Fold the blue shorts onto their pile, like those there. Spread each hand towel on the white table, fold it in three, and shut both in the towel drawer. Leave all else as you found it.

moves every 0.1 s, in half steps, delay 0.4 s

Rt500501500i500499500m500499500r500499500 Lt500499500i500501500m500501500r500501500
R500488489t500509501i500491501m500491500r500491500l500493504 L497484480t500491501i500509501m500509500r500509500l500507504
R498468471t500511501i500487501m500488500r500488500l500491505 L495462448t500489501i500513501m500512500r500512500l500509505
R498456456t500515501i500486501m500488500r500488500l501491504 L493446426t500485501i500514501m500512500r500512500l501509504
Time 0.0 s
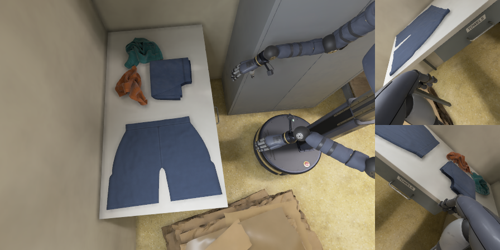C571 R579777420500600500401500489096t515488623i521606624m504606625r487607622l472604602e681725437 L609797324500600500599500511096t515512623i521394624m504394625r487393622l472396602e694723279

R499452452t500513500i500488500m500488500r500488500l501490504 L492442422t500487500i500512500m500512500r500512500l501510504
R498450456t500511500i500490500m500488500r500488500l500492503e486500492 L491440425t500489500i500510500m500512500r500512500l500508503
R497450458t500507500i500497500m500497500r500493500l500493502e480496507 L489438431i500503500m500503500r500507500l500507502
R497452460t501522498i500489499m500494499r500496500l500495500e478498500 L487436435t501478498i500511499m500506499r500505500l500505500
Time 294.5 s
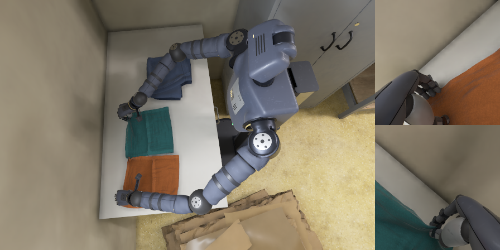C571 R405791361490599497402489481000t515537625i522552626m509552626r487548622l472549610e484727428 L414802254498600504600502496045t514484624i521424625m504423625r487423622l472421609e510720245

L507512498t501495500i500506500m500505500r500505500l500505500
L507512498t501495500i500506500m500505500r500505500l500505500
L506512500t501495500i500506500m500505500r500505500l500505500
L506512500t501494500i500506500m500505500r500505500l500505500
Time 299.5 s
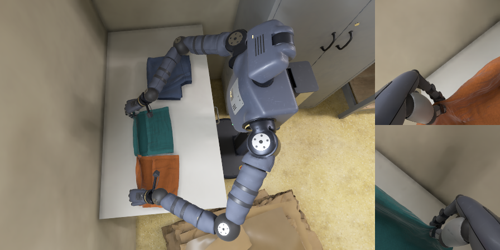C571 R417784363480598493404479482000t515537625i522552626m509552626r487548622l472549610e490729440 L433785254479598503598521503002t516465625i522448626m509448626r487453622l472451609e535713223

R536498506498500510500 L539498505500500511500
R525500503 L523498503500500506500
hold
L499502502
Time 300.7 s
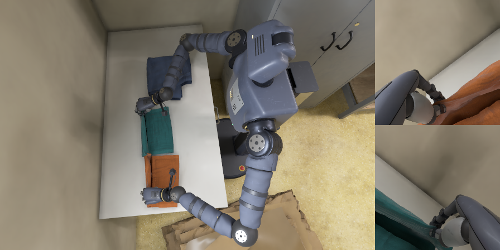C571 R429782364467594490408466482000t515538625i522553626m509552626r487548622l472549610e497733448 L446783256466594502594534504002t516464625i522448626m509447626r487453622l472451609e550716219

hold
hold
hold
R518504503500500506500 L519502501500500506500
R534506507497500512500 L535504503499500513500
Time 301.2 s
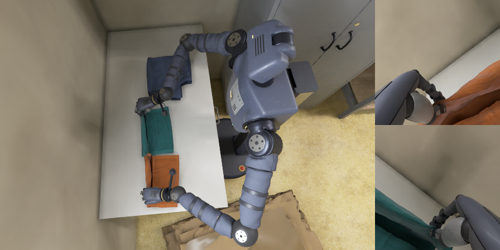C571 R429782364467594490408465483000t515538625i522553626m509552626r487548622l472549610e497733448 L446783256466594502594534504002t516464625i522448626m509447626r487453622l472451609e550716219

R542508508497500514500 L543508506499500514500e536504495
R540510507497500514500 L539508505499500514500
R536514506499498514500 L535512505501500513500
R531516504499498514500e522514509 L532514502501500513500
R529518503497500512500 L531516504499500513500
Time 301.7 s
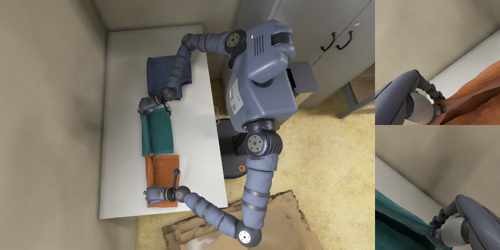C571 R433783365462592489410460483000t515538625i522553626m509552626r487548622l472549610e500735450 L450783256461592502592539504002t516464625i522448626m509447626r487453622l472451609e554717219

R529522503498500510500 L531518504498500510500
R528524505498500510500 L528520505500500511500
R524524505498500510500 L525522503500500511500
R522522504498500510500 L523522503499500508500
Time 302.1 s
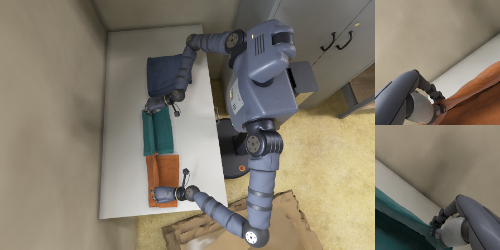C571 R441785366453587488415451483000t515538625i522553626m509553626r487548622l472549610e506739453 L457786257451587502587548504002t516464625i522447626m509447626r487453622l472451609e561718218

R521520502497500507500 L521520502499500508500
R518520503498500506500 L519520501500500506500
R516518502 L516518502500500504500
R510510502499500502500 L508510501
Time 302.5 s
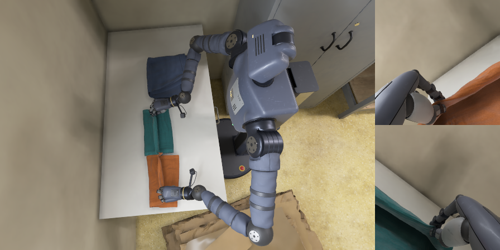C571 R446790367446583487418445484000t515538625i522553626m509553626r487548622l472549610e511742453 L463790258445583501583555504002t516464625i522447626m509447627r487453622l472451609e566721219

R502502501499500502500
R500500500
hold
hold
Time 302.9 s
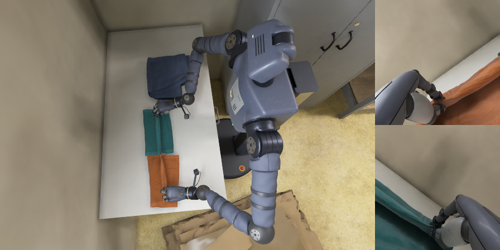C571 R450794367443581486420442484000t515538625i522553626m509553626r487548622l472549610e514745454 L467794259441581501581558504002t516464624i522447626m509447627r487453622l472451609e568723220

hold
R497496501501500496500t505540477i496476488m496488493r500502500l499502500 L498496499500500496500t505461479i497523489m496513493r500497500l499497501
R496494500502500490500t502517492i498495497m496502498r499514501l498511502 L496492499499500491500t501483492i499505497m496498498r500488501l497487502
R496492500503500488500t500487500i499518500m497518500r499523501l498524501 L496490499501500487500t500512500i501480501m497481500r499474501l498474501
R496492500503500488500t500474500i499524500m498526500r499528499l501530499e482486502 L496492499501500487500t500524500i499475499m498474498r500473501l500473500
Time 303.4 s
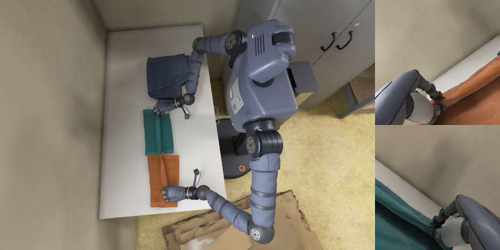C571 R450794367443581485421441484000t515538625i522553626m509553626r487548622l472549610e515746453 L466794258441581501581558504002t516464624i522447626m509447627r487453622l472451609e568724220

R496490500503500488500t501470500i499523498m499524499r501520499 L496490500501500487500t500529500i499476498m497475498r501482499
R496490499503500488500t500481500i500516498m499514499r502512498l502510499 L497490501501500487500t499518500i499485498m498488499r501491498l501490499
R498492499503500486500t500495500i500506499m500504500l501504499 L496490500501500487500t500505500i500495499m499497500r501494498l502494499
R497492501503500488500t500501500 L496492500501500487500r500496499
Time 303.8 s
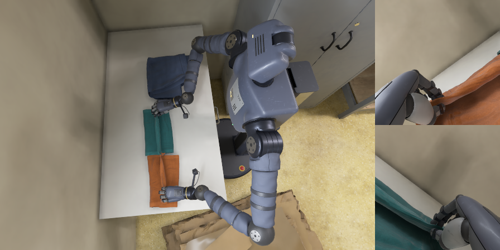C571 R449793367448585487417447484011t514536624i521561626m505563626r486565623l470565611e513744454 L466793258447585501585553504013t516465623i522439627m506437626r487435623l469433611e567722219

R496492500503500488500m500499500 L496492499501500487500
R496492500503500488500 L496490499501500487500t500499500
R496492499503500488500 L496490500501500487500
R498492499503500488500 L496492500500500489500
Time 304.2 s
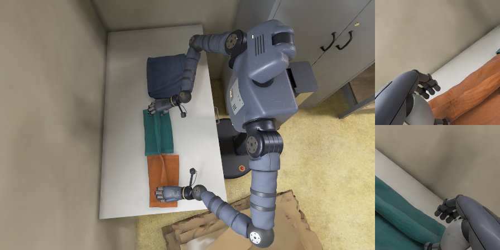C571 R449791367457589488412455483054t515512624i521581625m504581625r488581621l472582609e510741454 L465791258455589502589545504054t515488624i521419625m504419625r488421621l472418610e565718218

R498494499 L497494501500500494500
L500498500
hold
hold
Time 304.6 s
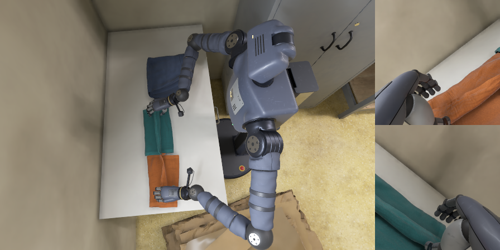C571 R448790367465593490409463482052t515513624i521580625m504580625r488581621l472583609e508739454 L465789258464593502593536504052t515487624i521419625m504419625r488419621l472417610e563715217

hold
hold
hold
L498500499
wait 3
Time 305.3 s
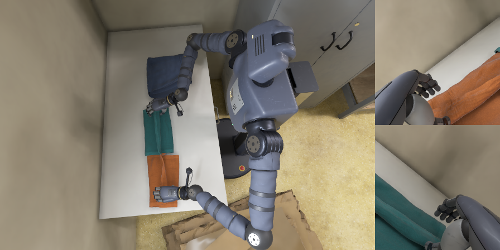C571 R448790367467594490408465482052t515513624i521580625m504580625r488581621l472583609e507738454 L465789258465594502594534504052t515487624i521419625m504419625r488419621l472417610e563715217

R499500487501502486500 L493500508501500486500
R498500471502502473500 L486502514504500474500
R496502466504500469500 L483504515504502469500
R497506471504500469500e464488466 L488508515504502469500
R500506474504502469500e466486467 L490506513504500469500
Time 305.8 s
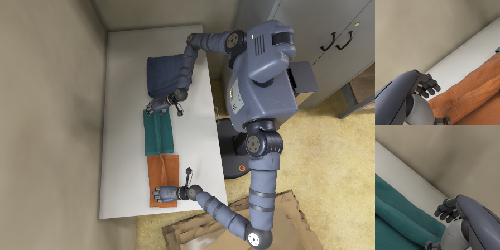C571 R448790367467594490408465482052t515513624i521580625m504580625r488581621l472583609e507738454 L464789258465594502594534504052t515487624i521419625m504419625r488419621l472417610e563715217

R500506478504502469500 L492508514505500470500
R498508482502500473500 L494510510504500474500
R498512484502500479500 L496514509503500477500
R500518485502500484500 L497520507501500481500
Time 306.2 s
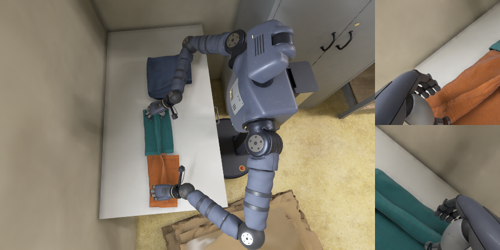C571 R449791361487599492403486482052t515513624i521580625m504580625r488581621l472583609e500737447 L462790261486599504599514504052t515487624i521419625m504420625r488419621l472417610e555714218

R501522487503500486500 L498522506501500486500
R504518491503500486500 L500520504501500487500
R504512495503500488500 L503512503501500487500e481498505
R509506499500500494500 L507506503
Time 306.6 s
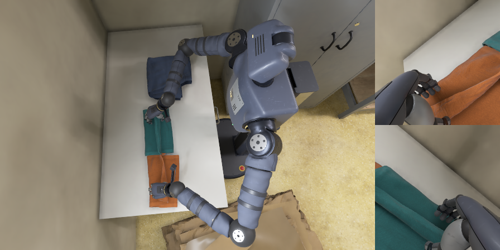C571 R449793357507600494402506483052t515513624i521580625m504580625r488581621l472583609e495735441 L462792263506600507600494505052t515487624i521419625m504420625r488419621l472417610e547714220

R514504503 L512502503
R520500504 L521500502
R526500504 L527498502
R530500505 L531500504
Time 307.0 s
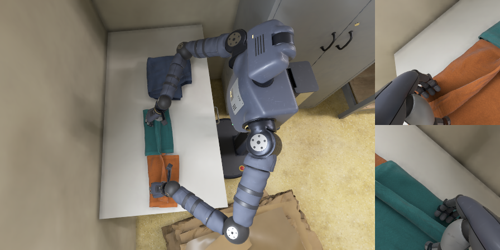C571 R450796355517598496403516483052t515513624i521580625m504580625r488581621l472583609e493736437 L462796265516598508599483504052t515487624i521419625m504420625r488419621l472417610e542715221

R530500505 L533500504
R530500505e504498510 L533500504
R530500505 L533500504
R528500505 L531500504
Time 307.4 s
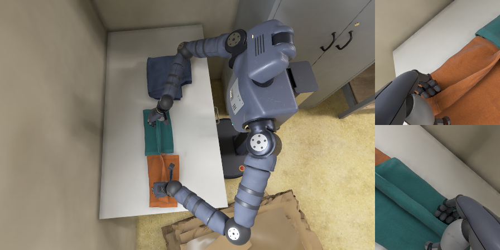C571 R454797355518598496403517483052t515513624i521580625m504580625r488581621l472583609e494737439 L466797265517598508598483504052t515487624i521419625m504419625r488419621l472417610e544714220

R528500505 L529500503
R526500506 L527500502
R526500506 L527500502
R526500504 L527498502
